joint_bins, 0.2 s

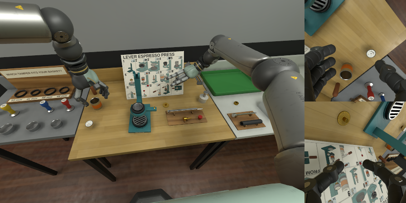R joints 90 33 -98 43 -70 46 -14, 699 -231 161, 6 68 -73, -54 64 55, 31, tips 0 -28 145, 23 102 130, 0 20 146, -23 102 130. L joints 128 31 -125 101 -70 29 104, 546 202 241, 1 -1 -100, -64 77 -1, 67, tips 0 43 145, 23 -41 146, 0 -42 147, -23 -41 147. Torso joints 777. Base. Camera 135 -10 642, 66 -8 -74, -13 -99 0

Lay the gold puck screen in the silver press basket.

138 120 109 151 132 98 122 58 128 131 128 128 128 127 128 128 128 128 128 127 128 128 128 129 128 128 128 134 128 128 128 128 128 128 128 128 128 128 128 128 129 128 128 128
